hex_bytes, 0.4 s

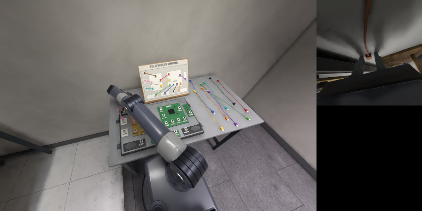R -187 707 587, 68 74 1, -1 0 100, 32. Base. Head -15 51. Camera 723, 0 78 63, 100 0 0

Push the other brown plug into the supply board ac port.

80180580080081080DFD3800800800800800
